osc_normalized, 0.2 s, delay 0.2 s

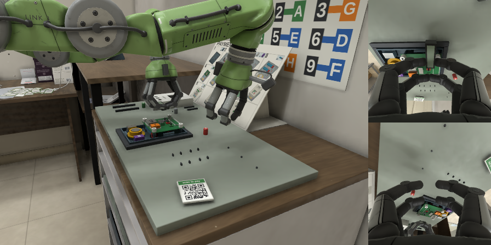R 593 -210 965, -11 16 -98, -84 -55 0, 21, tips 18 -19 130, 18 18 130, -18 19 131, -18 -19 131. L 507 -10 940, -1 -24 -97, 100 0 -1, 11, tips 19 14 130, 18 -13 130, -18 -6 131, -18 6 131. Base. Camera 272 -703 1184, 37 85 -36, 92 -40 1

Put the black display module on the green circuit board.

[0.000, -0.003, -0.001, 0.000, 0.000, 0.000, 0.67, 0.000, 0.000, 0.000, 0.000, 0.000, 0.000, 0.000, 0.000, 0.000, 0.000, 0.000, 0.000, 0.035, -0.111, -0.033, -0.003, -0.006, 0.018, 1.00, 0.000, 0.000, 0.000, 0.000, 0.000, 0.000, 0.000, 0.000, 0.000, 0.000, 0.000, 0.000, 0.000, 0.000, 0.000]
